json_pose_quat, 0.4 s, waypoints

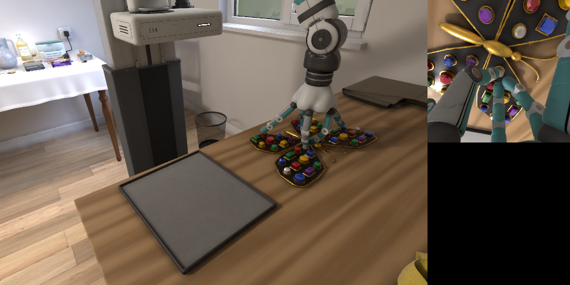R 599 161 40, 0 0 -100, 86 -50 0, 11, tips 0 -12 147, 112 -36 130, 8 11 147, -8 11 147, -110 -36 132. Camera 931 -385 385, -70 50 -52, 59 81 -2
{"arm": {"position": [0.599, 0.161, 0.040], "rotation": [0.000, 0.867, 0.499, 0.000], "gripper": 0.011, "thumb": [0.000, -0.012, 0.147], "index": [0.112, -0.036, 0.130], "middle": [0.008, 0.011, 0.147], "ring": [-0.008, 0.011, 0.147], "little": [-0.110, -0.036, 0.132]}}

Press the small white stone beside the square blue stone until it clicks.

{"arm": {"position": [0.599, 0.161, 0.038], "gripper": 0.000, "thumb": [0.000, -0.004, 0.147], "middle": [0.002, 0.003, 0.149], "ring": [-0.003, 0.005, 0.148], "little": [-0.113, -0.036, 0.129]}}
